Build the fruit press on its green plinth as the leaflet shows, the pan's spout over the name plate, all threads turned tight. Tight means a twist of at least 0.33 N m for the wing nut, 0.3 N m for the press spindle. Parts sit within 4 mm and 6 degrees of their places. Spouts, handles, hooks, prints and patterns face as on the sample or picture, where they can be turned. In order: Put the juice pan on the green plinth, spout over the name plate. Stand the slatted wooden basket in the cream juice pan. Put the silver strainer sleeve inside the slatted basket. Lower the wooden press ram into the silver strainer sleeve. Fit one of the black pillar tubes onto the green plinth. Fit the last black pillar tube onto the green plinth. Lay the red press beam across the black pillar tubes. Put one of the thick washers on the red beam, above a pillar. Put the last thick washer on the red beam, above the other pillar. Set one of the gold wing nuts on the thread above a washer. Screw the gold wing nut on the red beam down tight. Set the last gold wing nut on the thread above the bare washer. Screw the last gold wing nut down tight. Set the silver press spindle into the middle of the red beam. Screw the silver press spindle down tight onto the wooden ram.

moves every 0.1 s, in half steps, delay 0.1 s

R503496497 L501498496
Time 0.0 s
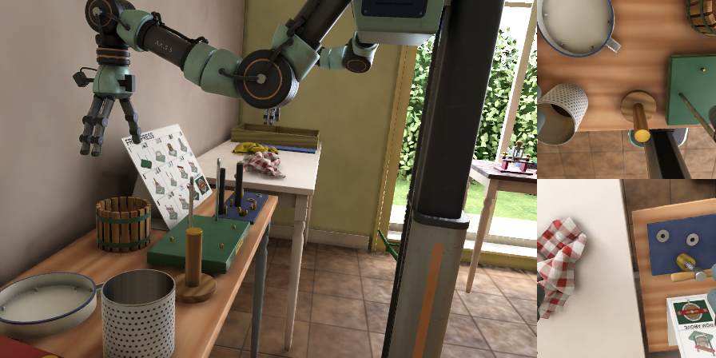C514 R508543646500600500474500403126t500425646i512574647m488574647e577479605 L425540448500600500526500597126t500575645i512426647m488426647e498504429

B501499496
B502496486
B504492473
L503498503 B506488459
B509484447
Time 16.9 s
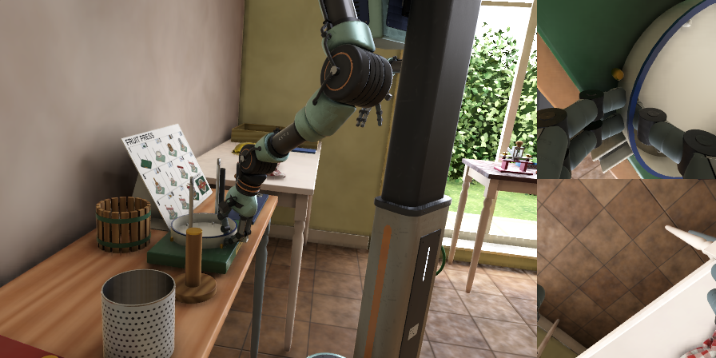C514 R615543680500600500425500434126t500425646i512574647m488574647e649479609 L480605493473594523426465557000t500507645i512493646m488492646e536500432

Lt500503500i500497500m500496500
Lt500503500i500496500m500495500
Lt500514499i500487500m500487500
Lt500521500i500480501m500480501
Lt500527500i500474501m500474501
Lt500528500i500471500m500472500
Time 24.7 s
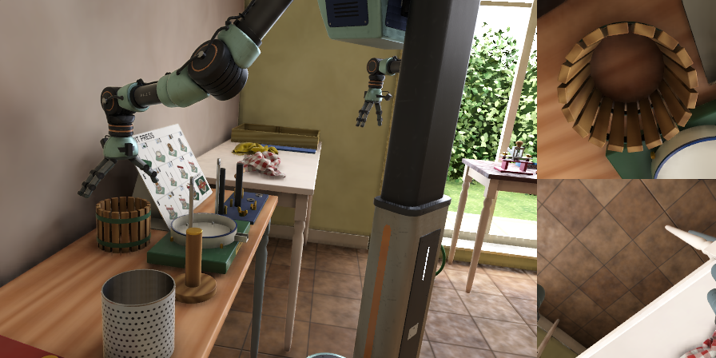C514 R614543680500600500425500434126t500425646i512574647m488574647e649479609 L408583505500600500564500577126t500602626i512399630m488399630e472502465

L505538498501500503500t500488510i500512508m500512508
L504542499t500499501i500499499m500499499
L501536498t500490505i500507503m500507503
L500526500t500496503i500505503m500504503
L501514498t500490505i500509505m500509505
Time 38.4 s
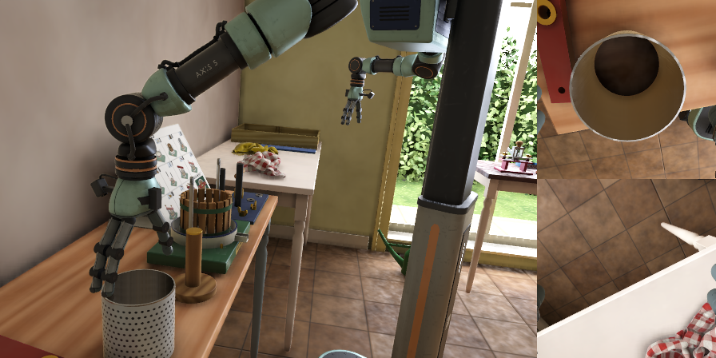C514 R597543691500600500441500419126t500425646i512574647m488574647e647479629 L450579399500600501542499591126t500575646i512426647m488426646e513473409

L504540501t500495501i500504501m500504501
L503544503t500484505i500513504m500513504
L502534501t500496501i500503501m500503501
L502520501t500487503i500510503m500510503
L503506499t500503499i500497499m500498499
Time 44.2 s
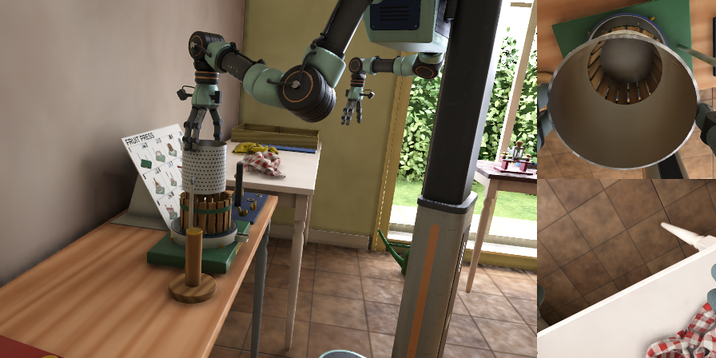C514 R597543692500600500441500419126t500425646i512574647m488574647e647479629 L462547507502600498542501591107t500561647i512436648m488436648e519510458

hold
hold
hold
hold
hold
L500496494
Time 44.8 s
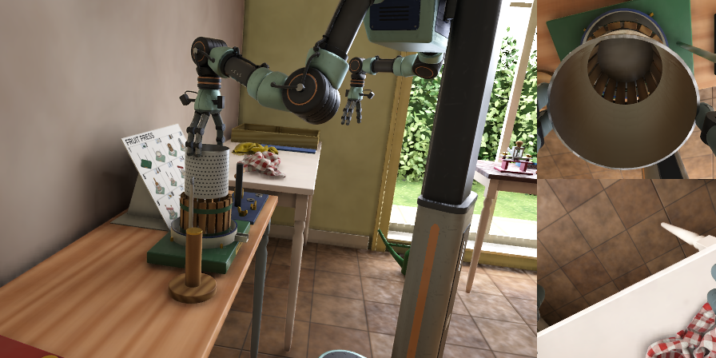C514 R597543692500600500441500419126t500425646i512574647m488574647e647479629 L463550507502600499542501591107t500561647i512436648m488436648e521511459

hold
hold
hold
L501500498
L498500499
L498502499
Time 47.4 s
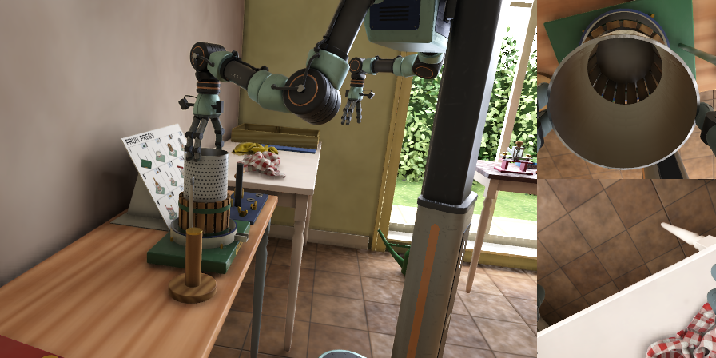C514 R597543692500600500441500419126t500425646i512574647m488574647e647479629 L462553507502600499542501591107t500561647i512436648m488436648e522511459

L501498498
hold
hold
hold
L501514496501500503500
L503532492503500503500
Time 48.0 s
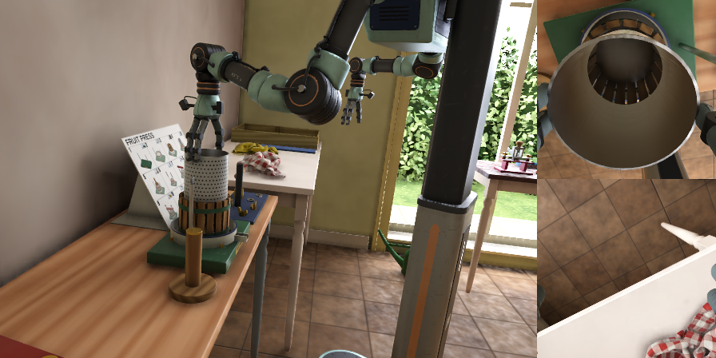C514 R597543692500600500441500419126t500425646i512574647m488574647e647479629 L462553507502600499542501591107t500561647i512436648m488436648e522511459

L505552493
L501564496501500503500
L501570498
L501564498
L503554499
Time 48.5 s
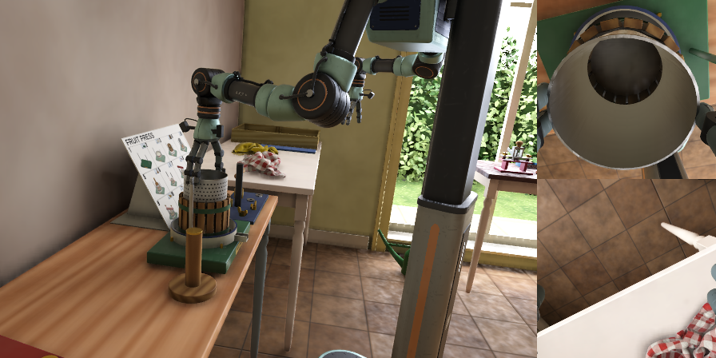C514 R597543692500600500441500419126t500425646i512574647m488574647e647479629 L463570507500600500542500591107t500561647i512436648m488436648e526513459

L501540498
L501530496
L501518496
L501508498
hold
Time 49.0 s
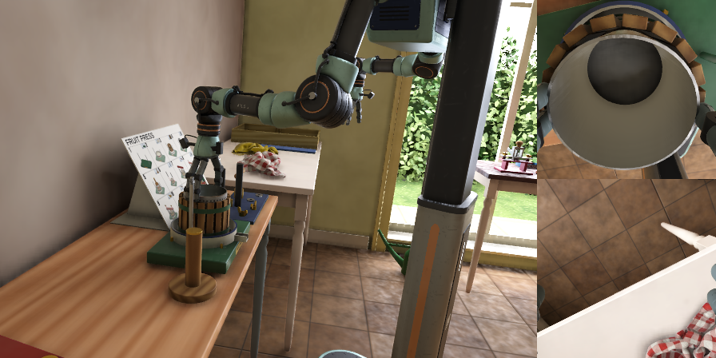C514 R597543692500600500441500419126t500425646i512574647m488574647e647479629 L463579507499600500542501591107t500561647i512436648m488436647e528514462

Lt500486501i500514502m500513502
hold
L499498497500500500500
hold
hold
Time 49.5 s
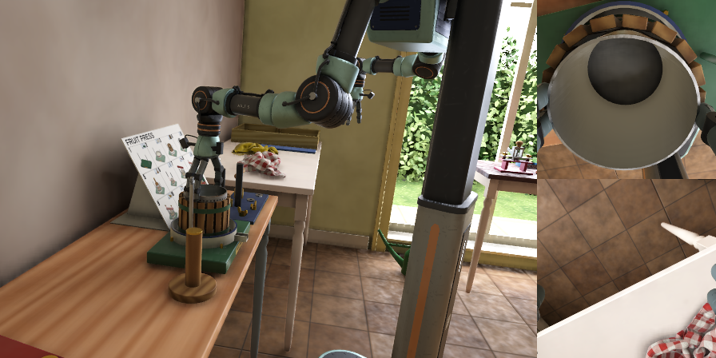C514 R597543692500600500441500419126t500425646i512574647m488574647e647479629 L463579507499600499542501591107t500561647i512437648m488437647e528514462

hold
hold
L501498498
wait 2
Li500512502m500511502
Lt500493501i500506501m500505501
Lt500501500i500499500m500499500
Lt500502500i500498500m500498500
Lt500503500i500497500m500497500
Lt500504500i500497500m500496500
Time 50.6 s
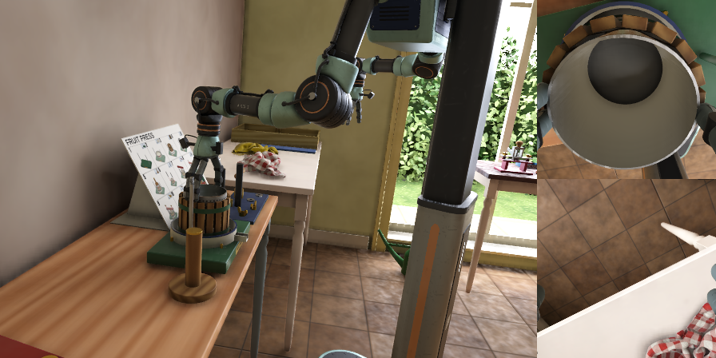C514 R597543692500600500441500419126t500425646i512574647m488574647e647479629 L462579507499600500542501591111t500563646i512435647m488435647e528514462

Lt500508500i500495500m500495500
Lt500509499i500497500m500497500
Lt500506499i500498500m500498500
Lt500502499
hold
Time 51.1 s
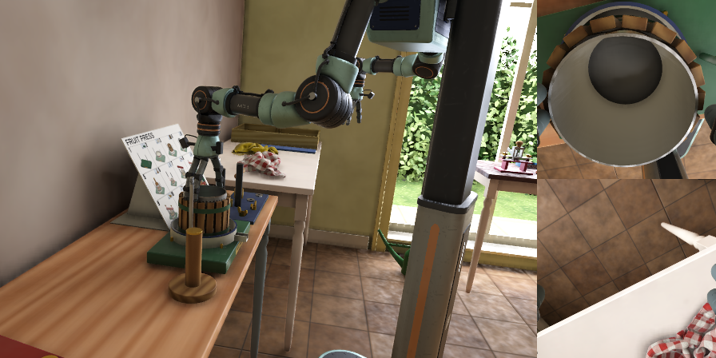C514 R597543692500600500441500419126t500425646i512574647m488574647e647479629 L462578507499600499542501591125t500572646i512430647m488429647e528514462

hold
Li500499500
L501494496
L501484496503500499500
L501468496
L501454496
L501452496
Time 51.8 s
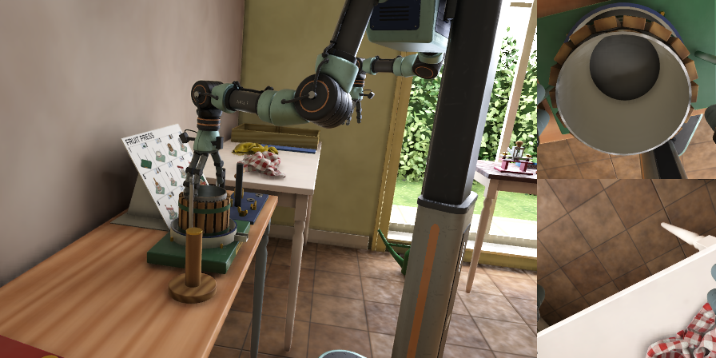C514 R597543692500600500441500419126t500425646i512574647m488574647e647479629 L463574507500600501542500591126t500572645i512429647m488429647e528513460

L501460498
L501476498
L501490498
hold
hold
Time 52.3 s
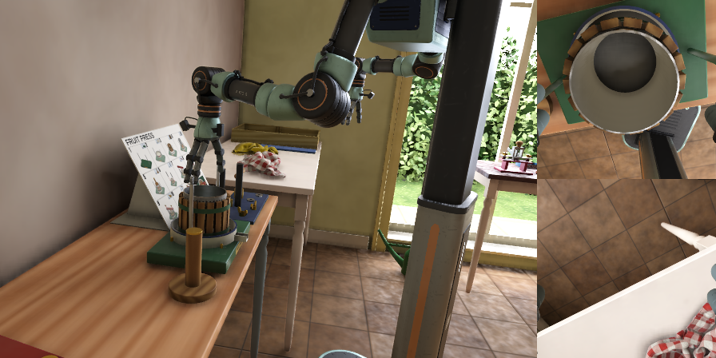C514 R597543692500600500441500419126t500425646i512574647m488574647e647479629 L463567507500600500542500591126t500572645i512429647m488429647e526513459

hold
B501495503
B503482510
B505466518
B507454524
B508449527
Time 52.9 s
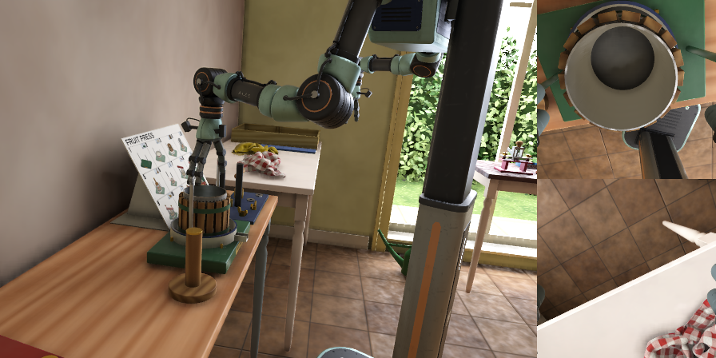C514 R594542696500600501443501418126t500425646i512574647m488574647e647479637 L465567508500600501539499592126t500572645i512429647m488429647e531513463

B508452526
B506461521
B504476514
hold
hold
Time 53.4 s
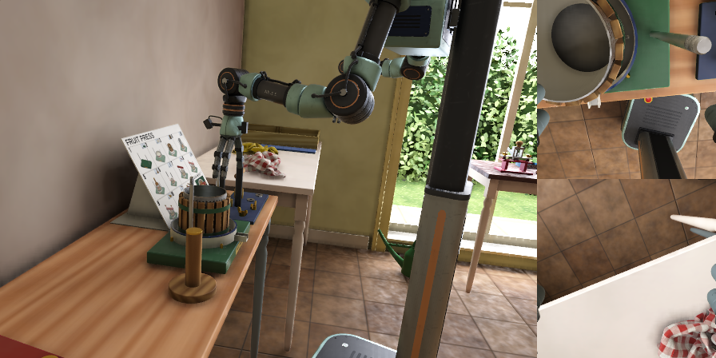C514 R591545720500600499450499413126t500425646i512574647m488574647e646479661 L477566521499600500532500595126t500572645i512429647m488429647e545513478

hold
hold
hold
hold
hold
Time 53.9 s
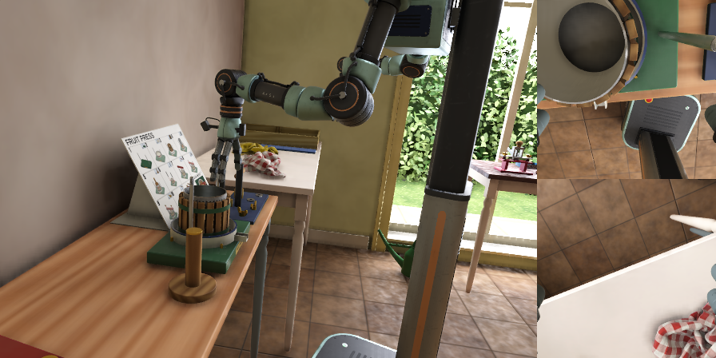C514 R589543716500600500450500413126t500425646i512574647m488574647e645479661 L476567518500600501531499595126t500572645i512429647m488429647e545513478

hold
hold
hold
L498500482t500493500i500506499m500505499
L497502467500498500500t500488500i500511499m500511499
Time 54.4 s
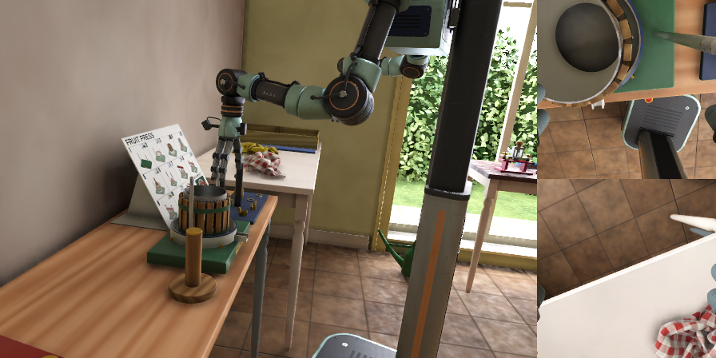C514 R589543717500600500450500413126t500425646i512574647m488574647e646479661 L476567519500600501532500595126t500572645i512429647m488429647e545513478

L494506445t500488500i500511499m500511499
L490510425500496500500t500491500i500511500m500511500
L487510409500494500500t500494500i500512500m500512500
L485512395500494500500t500496500i500513500m500513500
L484514393500494500500t500495500i500512500m500512500
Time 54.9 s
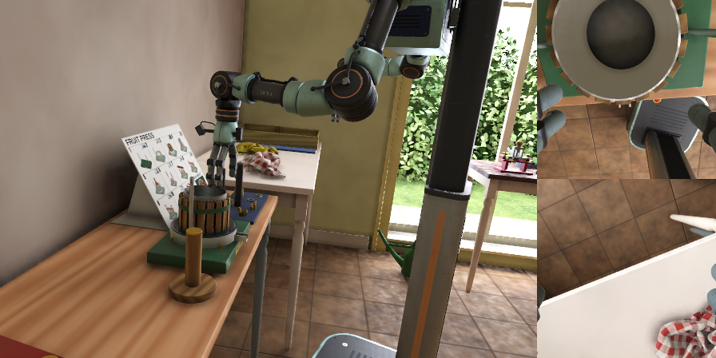C514 R589543718500600499450500413126t500425646i512574647m488574647e646479661 L474569503500600500529500596096t500558646i512444647m488445647e542507462

L483512395500492500500t500494500i500512500m500512500
L483512395500492500500t500492500i500512500m500512500
L483512395500492500500t500491500i500511500m500510500
L486512394500492500500t500491500i500505500m500505500
L487512398500494500500t500491500i500504500m500504500
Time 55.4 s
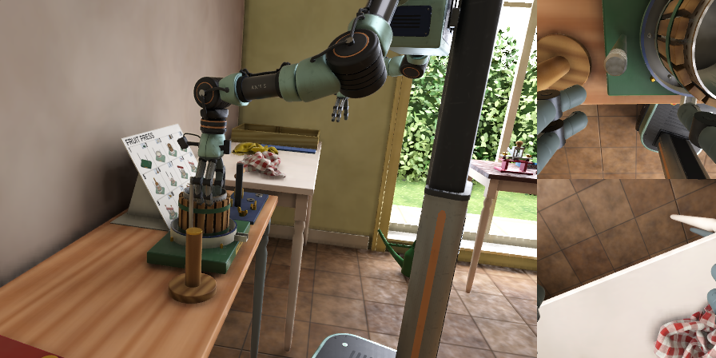C514 R589543717500600500450500413126t500425646i512574647m488574647e645479661 L469573474500600500522500598069t500548646i512462647m488462647e538493442

L487510402500494500500t500491500m500502500
L487510415t500500499
L489508433499498502500t500495499i500506499m500506499
L494504451499498502500t500499500i500501500m500501500
L500500475t500492499i500504499m500504499
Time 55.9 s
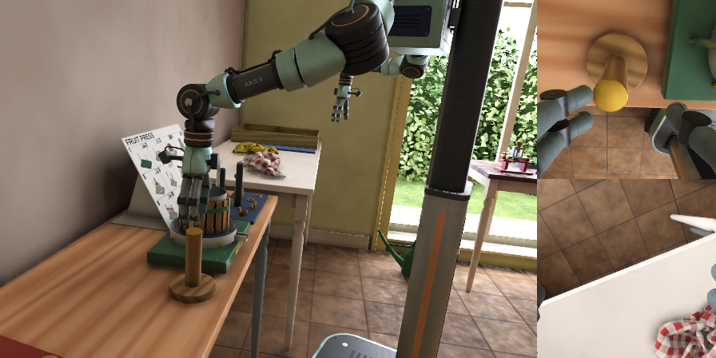C514 R589543717500600500450500413126t500425646i512574647m488574647e645479661 L465576451500600500517500598056t500540645i512467646m488466646e535484435

Lt500497500i500497500m500498500
hold
L500498500i500497501m500497501
hold
L502502501t500496500i500504500m500503500
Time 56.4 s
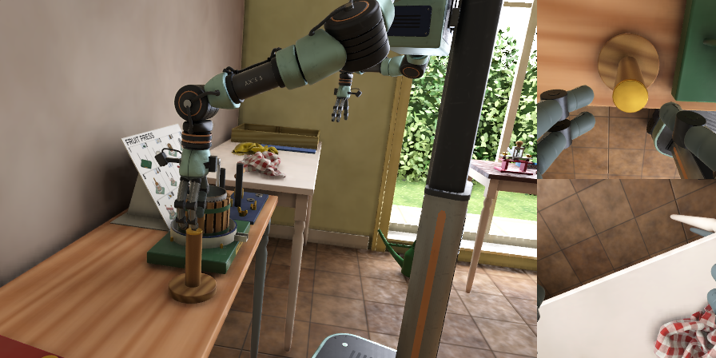C514 R589543717500600500450500413126t500425646i512574647m488574647e645479661 L465576448500600500517500599051t500535645i512466646m488467646e535483435

L503514503t500497500i500503500m500503500
L502528505i500503500m500503500
L501538503t500496500i500503500m500504500
L499538502t500490498i500508498m500508498
L502534501t500498500i500502500m500502500
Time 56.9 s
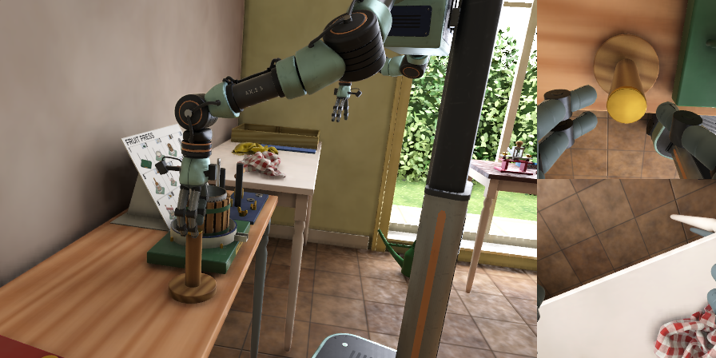C514 R589543717500600500450500413126t500425646i512574647m488574647e645479661 L465582448500600500517500599045t500532645i512469647m488469647e535488439

L503526499t500502500i500499500m500499500
L503514499t500505501
hold
hold
hold
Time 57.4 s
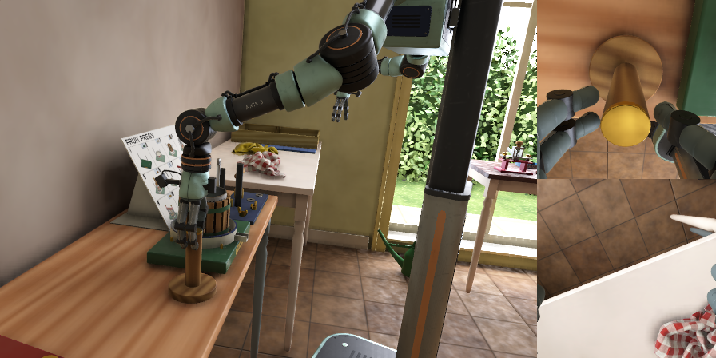C514 R589543717500600500450500413126t500425646i512574647m488574647e645479661 L465588449500600500517500599043t500531645i512470646m488471646e535492443

hold
hold
L502498501
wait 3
L501498498t500496500i500504500m500504500
L501498496
Lt500496500i500504500m500504500
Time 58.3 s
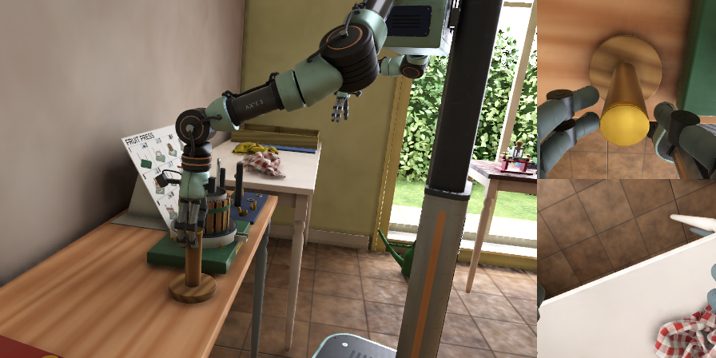C514 R589543717500600500450500413126t500425646i512574647m488574647e645479661 L465587449500600500517500599040t500529645i512472646m488472646e535492443

Lt500496500i500504500m500504500
Lt500496500i500504500m500504500
Lt500496500i500504500m500504500
Lt500496500i500504500m500504500
Lt500501500i500504500m500504500
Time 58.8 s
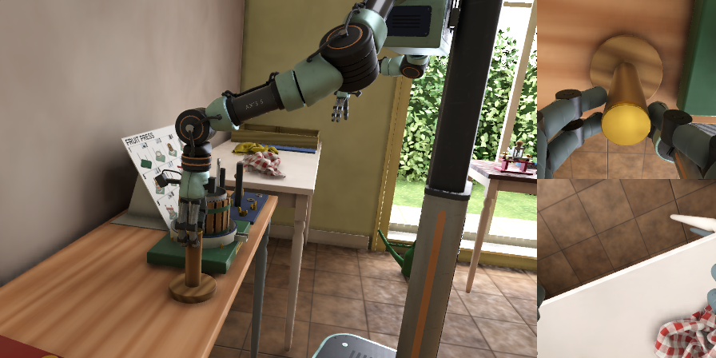C514 R589543717500600500450500413126t500425646i512574647m488574647e645479661 L465587449500600500517500599029t500524645i512477646m488478646e535492443

Li500504500m500499500
Lt500495498i500503499m500503499
Lt500483495i500509497m500510497
Lt500479493i500512496m500514496
L502496501t500482494i500511496m500512496
L503484499i500513496m500513496
L503468499
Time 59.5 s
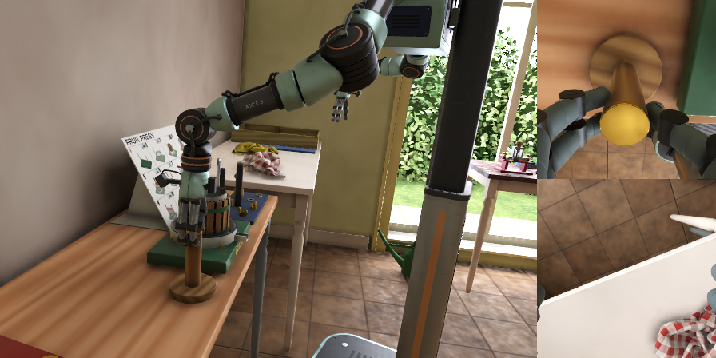C514 R589543717500600500450500413126t500425646i512574647m488574647e645479661 L465587449500600500517500599025t500522645i512480646m488479646e535492443

L504454506499500497500t500480492i500515495m500516495
L509444516498500495500t500478491i500517494m500517494
L516434533494500487500t500476489i500519493m500519493
L522430548491500482500
R502500501 L525422562491500484500
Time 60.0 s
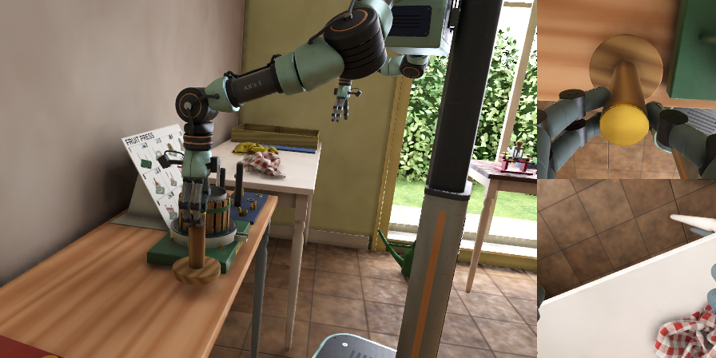C514 R589543717500600500450500413126t500425646i512574647m488574647e645479661 L467576452504600498517502599024t500521645i512480646m488480646e535486437

L528416567494500487500m500520492
L528414567496500492500
L528414567
L526422560
L521432556
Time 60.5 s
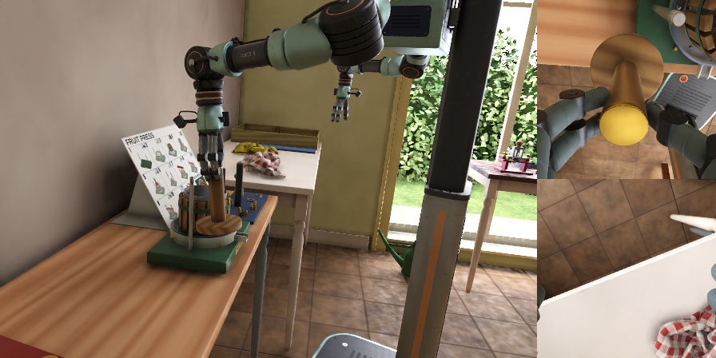C514 R589543717500600500450500413126t500425646i512574647m488574647e645479661 L473554470513599492517506598024t500521645i512480646m488480646e532480434

L516450552
L511470553
L509484567
L507490579
L497492583503500503500
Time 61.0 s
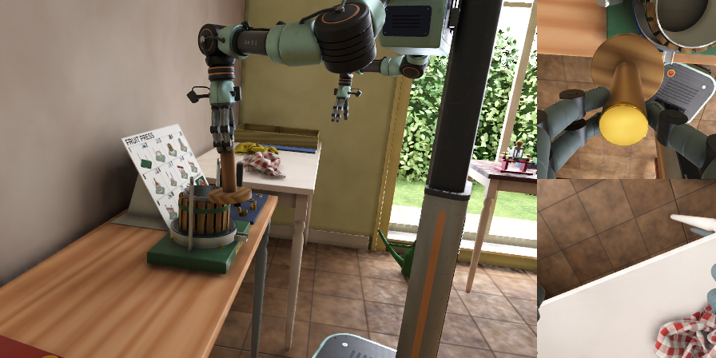C514 R589543717500600500450500413126t500425646i512574647m488574647e645479661 L477543485513599492517505598024t500521645i512480646m488480646e531486440

L484492577504500508500
L468492561507500511500
L457494544507500515500
L453498526507500515500
L455502514507500511500
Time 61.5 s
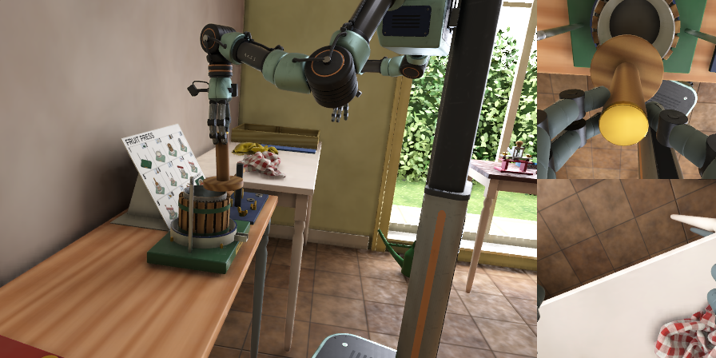C514 R589543718500600500450500413126t500425646i512574647m488574647e645479661 L470542504506600497517502599024t500521645i512480646m488480646e530501460

L465510505506500508500
L477516500
L492510499
hold
hold
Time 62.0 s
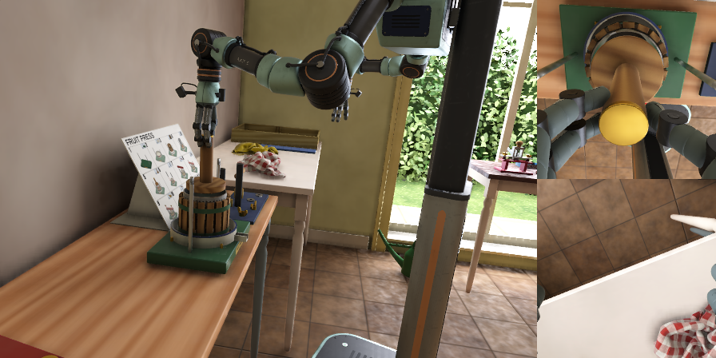C514 R589543717500600500450500413126t500425646i512574647m488574647e646479661 L462545506500600500517500599024t500521645i512480646m488480646e528502465

hold
hold
hold
L503498497
L504500495
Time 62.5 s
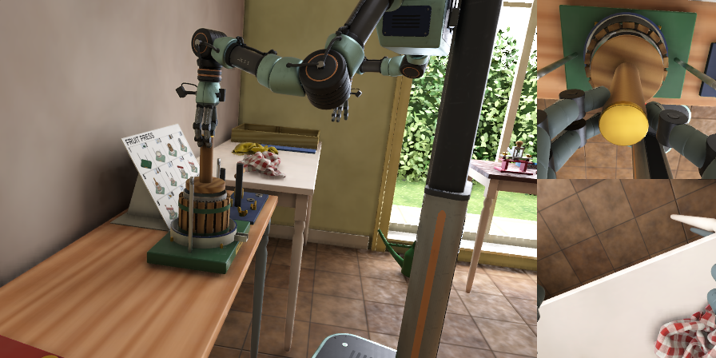C514 R589543717500600500450500413126t500425646i512574647m488574647e646479661 L462545506500600500517500599024t500521645i512480646m488480646e528502465

L504502495
L503504497
L503506499
L503506499
L501504498
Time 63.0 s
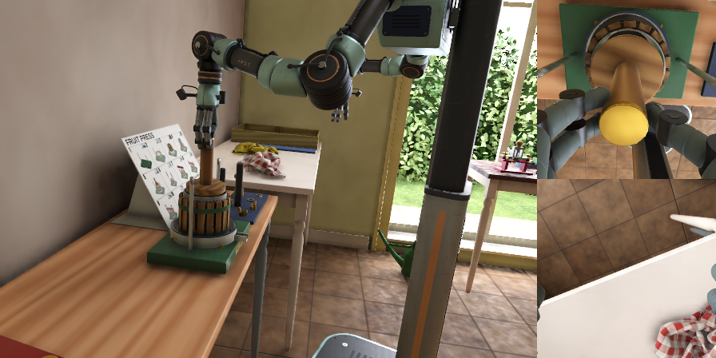C514 R589543717500600500450500413126t500425646i512574647m488574647e646479661 L462547506500600500517500599024t500521645i512480646m488480646e529503464

L501504498
L501504498
hold
hold
hold
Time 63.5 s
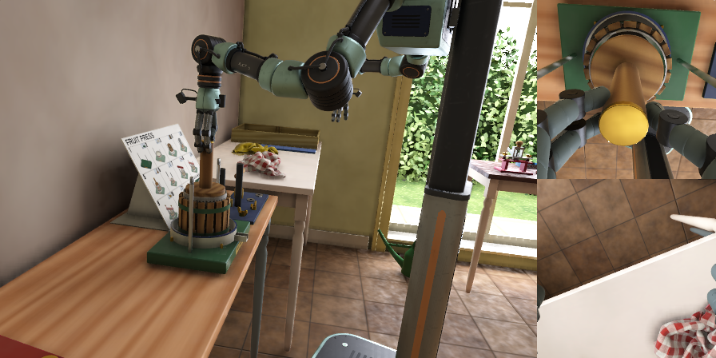C514 R589543717500600500450500413126t500425646i512574647m488574647e646479661 L462549506500600500517500599024t500521645i512480646m488480646e530503465

L502514501498500499500
L503534503
L503556503498500499500t500477491i500520492
L502572501
L503576499
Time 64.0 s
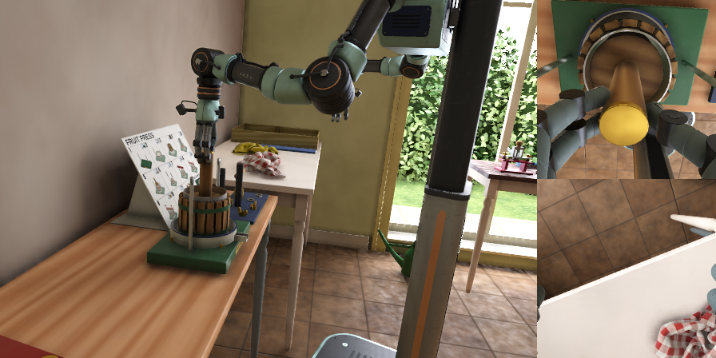C514 R589543717500600500450500413126t500425646i512574647m488574647e646479661 L462558507501600499517501599024t500521645i512480646m488480646e531505468

L501570498499500502500
L501558496
L503546499
L503530499
L503520499
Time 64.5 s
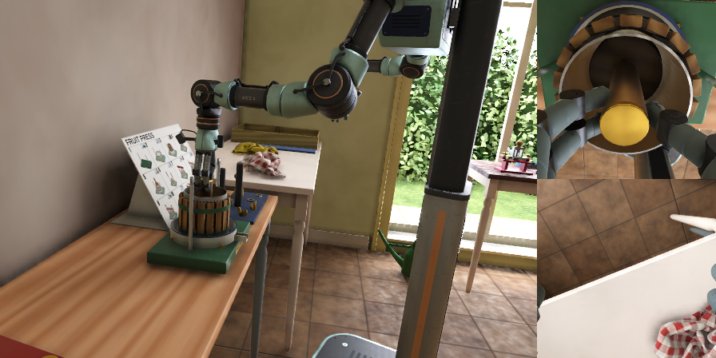C514 R589543717500600500450500413126t500425646i512574647m488574647e646479661 L463576507501600498517502599024t500521645i512480646m488480646e534508474

L501508498
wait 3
L501500498t500488496i500510497m500511497
Lt500499500i500501500m500501500
Lt500502500i500499500m500499500
Lt500503500i500497500m500497500
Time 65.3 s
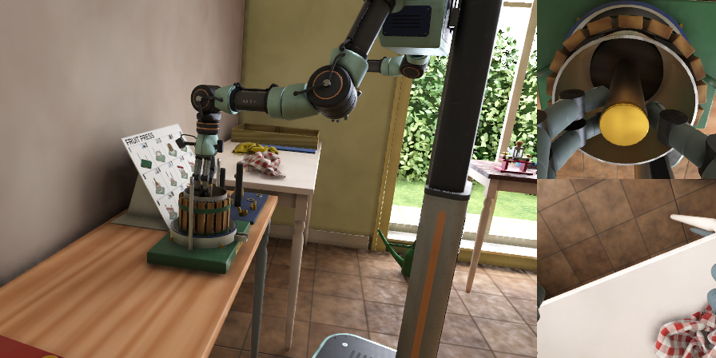C514 R589543717500600500450500413126t500425646i512574647m488574647e646479661 L462578507500600498517502599026t500522645i512479646m488479646e535509475

Lt500503500i500497500m500497500
Lt500506500i500494500m500494500
Li500494500m500494500
Li500496500
Lm500498500
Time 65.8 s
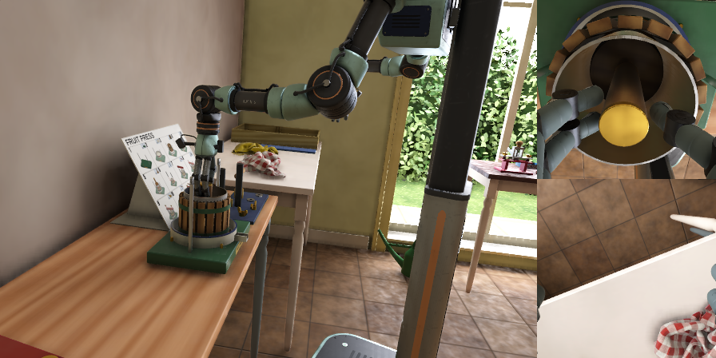C514 R589543717500600500450500413126t500425646i512574647m488574647e645479661 L462578507500600498517502599038t500528645i512473647m488473647e535509475

Lt500501500
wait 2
L501490498
L501474498
L501460498
L502450501
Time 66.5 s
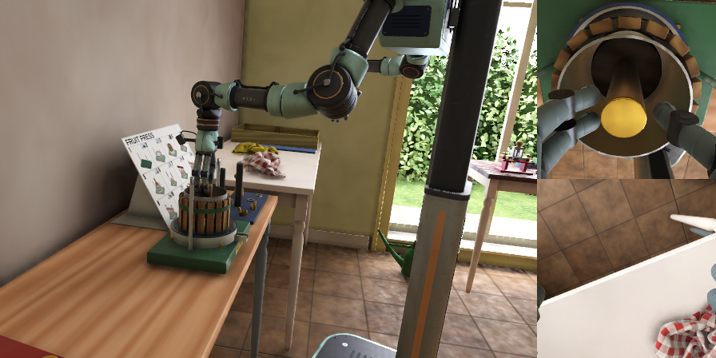C514 R589543718500600500450500413126t500425646i512574647m488574647e645479661 L462574507500600498517502599041t500530645i512472647m488471647e535509475

L497448508
L493454521500502500500
L488466536500504500500
L484478552501506498500
L482486566501508498500
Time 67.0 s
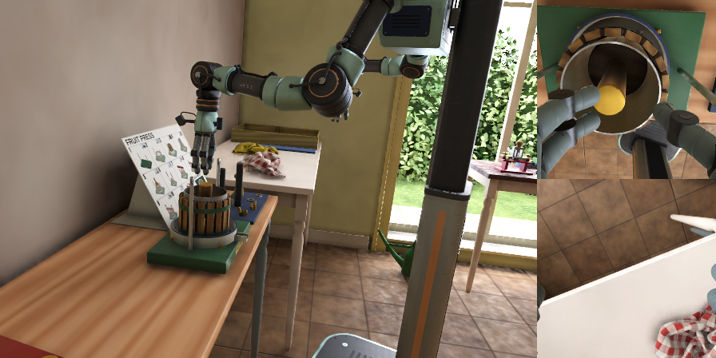C514 R589543717500600500450500413126t500425646i512574647m488574647e645479661 L460563513500600498518502598041t500530645i512472647m488471647e532508476

L484492571500508500500
L488498578502510501500
L492508584502512501500
L499514589502512501500
L507518597502512501500
